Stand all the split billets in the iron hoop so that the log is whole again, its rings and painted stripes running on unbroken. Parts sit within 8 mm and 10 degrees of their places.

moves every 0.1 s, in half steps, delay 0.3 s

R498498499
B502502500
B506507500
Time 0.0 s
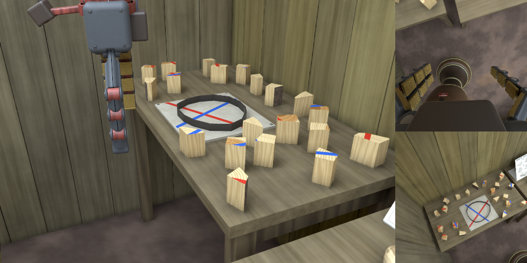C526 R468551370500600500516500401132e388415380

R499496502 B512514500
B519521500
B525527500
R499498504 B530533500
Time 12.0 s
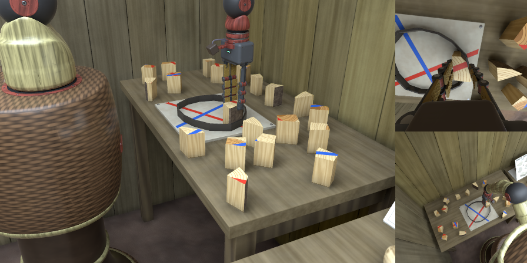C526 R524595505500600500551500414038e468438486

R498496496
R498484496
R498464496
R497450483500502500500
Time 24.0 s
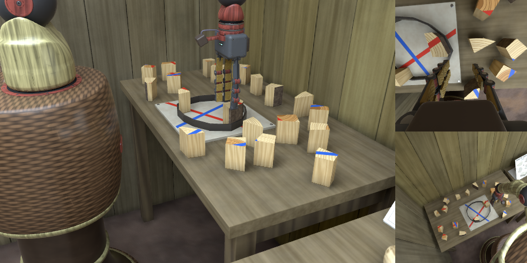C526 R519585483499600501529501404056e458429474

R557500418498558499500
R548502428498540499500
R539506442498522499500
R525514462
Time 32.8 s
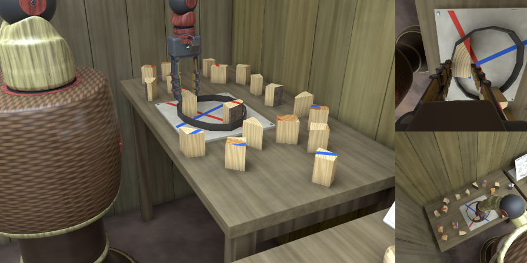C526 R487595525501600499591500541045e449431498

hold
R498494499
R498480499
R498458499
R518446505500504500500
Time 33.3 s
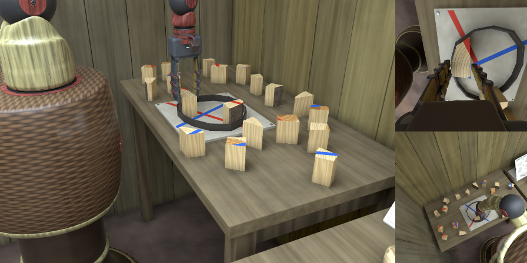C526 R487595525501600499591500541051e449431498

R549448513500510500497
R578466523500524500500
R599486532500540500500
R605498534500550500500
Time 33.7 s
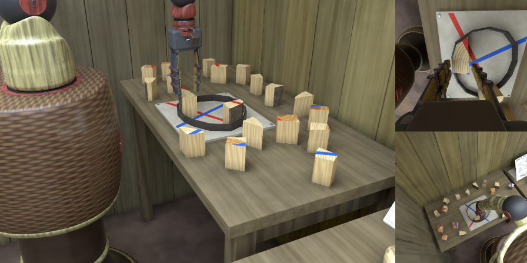C526 R489588525501600499592499540051e446428495

R605500534500554500500
R603498533501556498500
R603496533501556498500
R603496533501554498500
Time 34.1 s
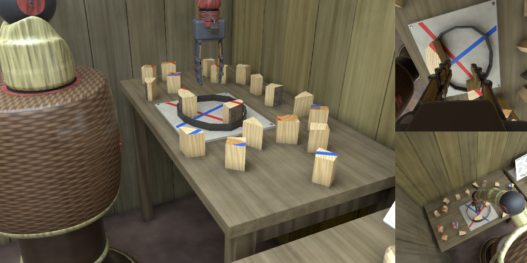C526 R509584531500600499599500515048e455432498

R602498534502554497500
R602500534502552497500
R600498533501550498500
R589500528501538498500
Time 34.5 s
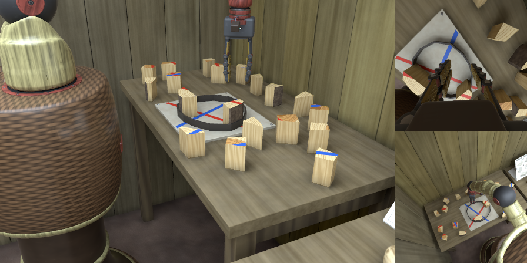C526 R532585539499600499596501473048e467441502

R575502524501522498500
R551510517501510498500
R529516510
R511514502
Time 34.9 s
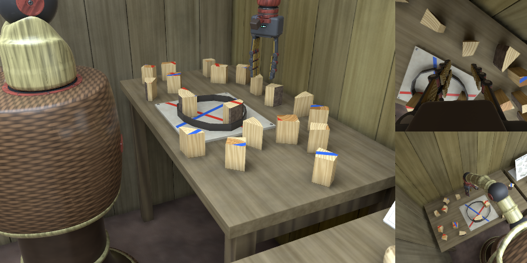C526 R553586546499600499581500442048e479453506

R503504499
hold
R498496496501500498500
hold
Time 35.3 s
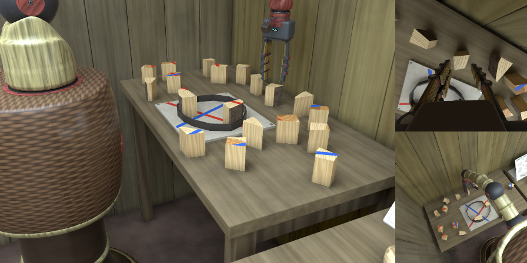C526 R562589548499600499578500438048e484460508

hold
R497512501
R497530501
R496538499
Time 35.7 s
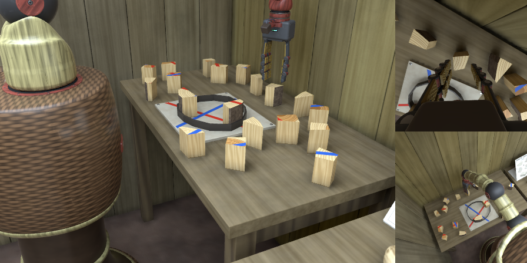C526 R562589548500600500578500438048e484460507

R497532498
R497518498
hold
hold
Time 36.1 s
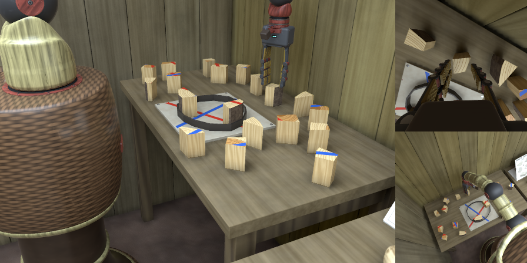C526 R561595549500600500578500438048e486463508

R498494499501500498486
hold
hold
hold
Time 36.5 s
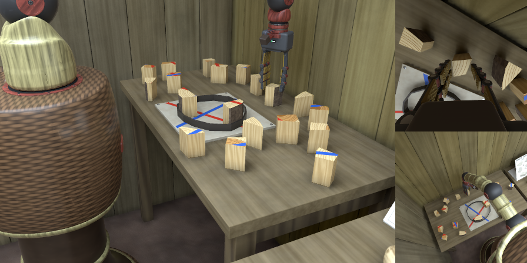C526 R561598549500600500578500438048e486465509

hold
hold
R499496497
R498480496500500500495
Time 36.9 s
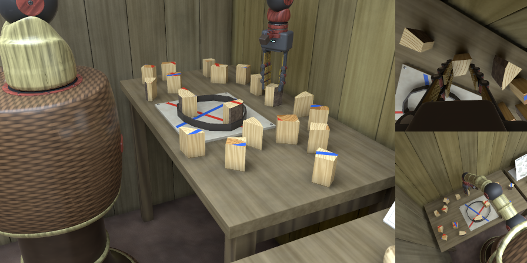C526 R561598549500600500578500438039e486464509

R496456495
R489426488500504500500
R478408476500508500500
R460408459500516500500
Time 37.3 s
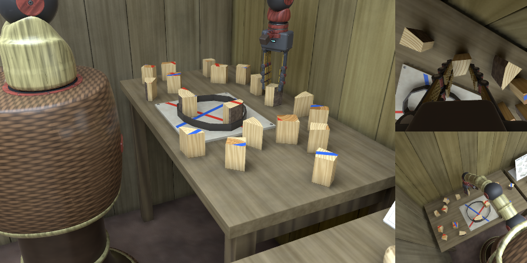C526 R561597549500600500578500438038e486464509

R446422445499524502500
R433442434499528502500
R424462426499530502500
R419478423499530502500
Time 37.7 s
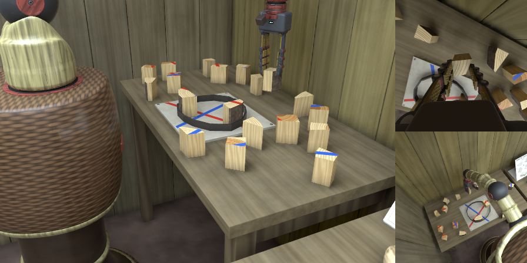C526 R557580544501600500574499433038e478450503

R418486421499530502500
R419492423499532502500
R421496421499532502500
R421498421498528503500
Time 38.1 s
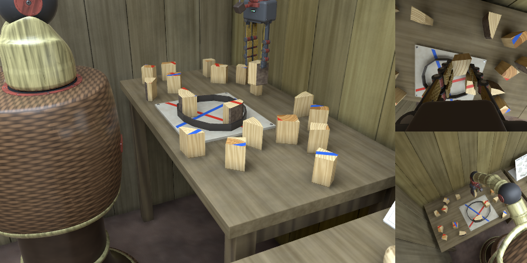C526 R541571529501600500558499419038e466435494

R421498424499526502500
R430500432499520502500
R441504441499512502500
R460512459499506502500
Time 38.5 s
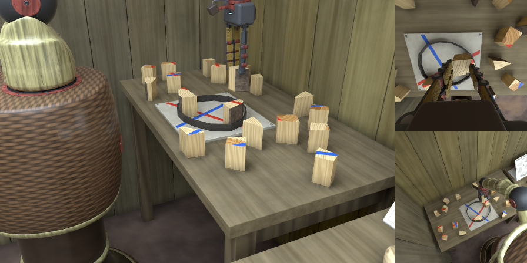C526 R524571513501600500538500408038e454426485

R478520478
R489518491
hold
hold
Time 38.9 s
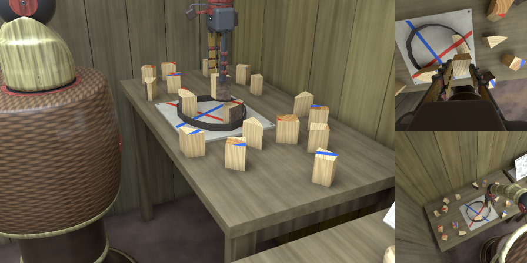C526 R511572501501600500528500404038e447422479

hold
hold
R499496497
hold
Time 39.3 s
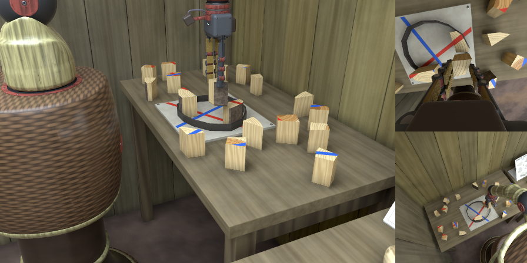C526 R510575500500600499528499404038e448423479

R501496496
hold
hold
hold
R498508499
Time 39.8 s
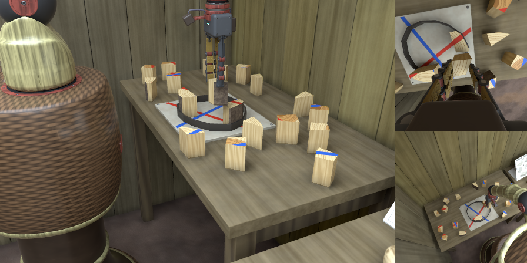C526 R510575500500600499528499404038e448423479

R498522499503500499500
R498540499
R498550499
R497548501
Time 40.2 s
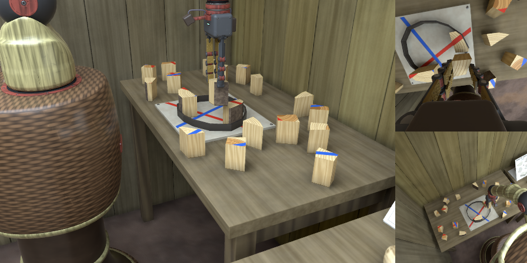C526 R510576500500600499528499404038e449424479

R498536503
R496528502
R497528498
R501524496
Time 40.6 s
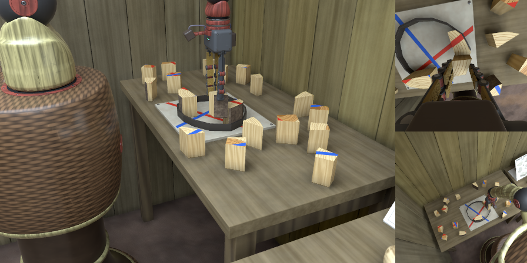C526 R510586500500600500528500404038e455429482

R503518495
R502512497
R499506497
hold
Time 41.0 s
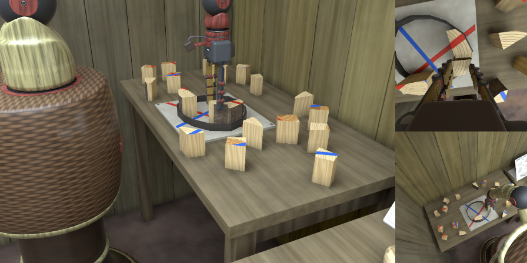C526 R510593501500600500528500404038e459433483

hold
hold
hold
R497498498
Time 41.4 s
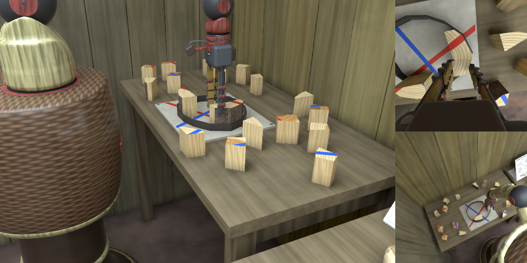C526 R511595501500600500528500404038e461434484

hold
hold
R497500498500500500510
R498500499500500500506
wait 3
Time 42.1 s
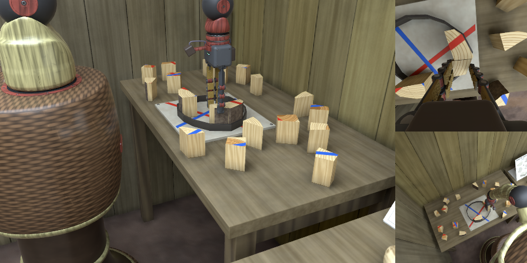C526 R510595500501600500528500404038e461434484

hold
hold
hold
R498484496
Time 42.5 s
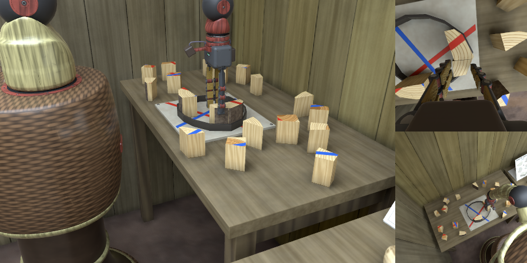C526 R510595501500600500528500404045e461434484

R498464496
R493448510
R484444535500502500500
R472456561500502500511
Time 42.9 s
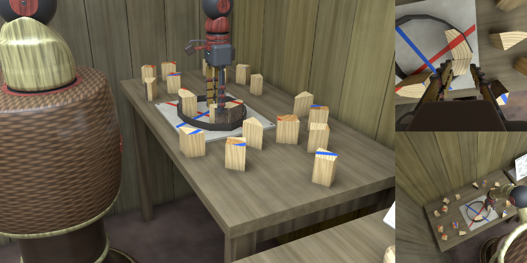C526 R510593500500600500528500404044e460434483

R463480581499502502500
R459498591499504502500
R459502595502506501500
R457500594
